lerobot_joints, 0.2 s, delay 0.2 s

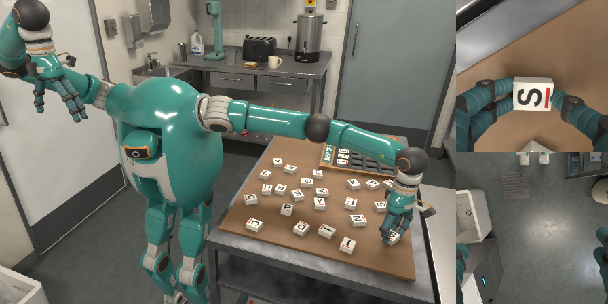R joints 125 43 -60 83 121 -115 -12, 370 -40 387, 0 0 -100, 0 100 0, 126, tips 0 -75 146, 12 74 147, -12 74 147. L joints -34 77 50 55 -100 94 -83, 77 814 35, 2 0 -100, 87 -49 2, 36, tips 0 27 145, 12 -25 146, -12 -25 147. Torso joints 483. Base. Camera 903 702 679, -80 -38 -47, -42 91 -2
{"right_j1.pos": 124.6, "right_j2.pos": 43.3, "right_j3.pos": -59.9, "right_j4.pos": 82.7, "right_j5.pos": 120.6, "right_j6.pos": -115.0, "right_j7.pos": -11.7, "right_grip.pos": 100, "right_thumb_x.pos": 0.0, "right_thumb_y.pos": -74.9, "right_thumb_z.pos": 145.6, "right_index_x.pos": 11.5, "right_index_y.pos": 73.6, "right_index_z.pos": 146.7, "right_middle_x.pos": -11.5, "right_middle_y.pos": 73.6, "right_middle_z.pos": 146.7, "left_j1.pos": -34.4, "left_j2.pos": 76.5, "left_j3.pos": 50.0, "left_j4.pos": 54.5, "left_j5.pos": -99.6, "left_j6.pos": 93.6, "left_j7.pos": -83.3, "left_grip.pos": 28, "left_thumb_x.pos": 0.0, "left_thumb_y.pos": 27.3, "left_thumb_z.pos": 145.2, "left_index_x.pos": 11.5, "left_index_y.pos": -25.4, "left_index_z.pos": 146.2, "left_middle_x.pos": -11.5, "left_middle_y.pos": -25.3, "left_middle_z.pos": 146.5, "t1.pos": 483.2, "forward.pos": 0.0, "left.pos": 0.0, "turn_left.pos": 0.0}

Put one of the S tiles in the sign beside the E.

{"right_j1.pos": 124.6, "right_j2.pos": 43.4, "right_j3.pos": -59.9, "right_j4.pos": 82.8, "right_j5.pos": 120.6, "right_j6.pos": -115.0, "right_j7.pos": -11.6, "right_grip.pos": 100, "right_thumb_x.pos": 0.0, "right_thumb_y.pos": -74.9, "right_thumb_z.pos": 145.6, "right_index_x.pos": 11.5, "right_index_y.pos": 73.6, "right_index_z.pos": 146.8, "right_middle_x.pos": -11.5, "right_middle_y.pos": 73.6, "right_middle_z.pos": 146.8, "left_j1.pos": -40.2, "left_j2.pos": 75.7, "left_j3.pos": 56.8, "left_j4.pos": 58.0, "left_j5.pos": -98.9, "left_j6.pos": 96.3, "left_j7.pos": -79.2, "left_grip.pos": 17, "left_thumb_x.pos": 0.0, "left_thumb_y.pos": 21.3, "left_thumb_z.pos": 144.2, "left_index_x.pos": 11.5, "left_index_y.pos": -20.5, "left_index_z.pos": 145.5, "left_middle_x.pos": -11.5, "left_middle_y.pos": -20.4, "left_middle_z.pos": 145.8, "t1.pos": 483.3, "forward.pos": 0.2, "left.pos": -0.1, "turn_left.pos": 0.0}
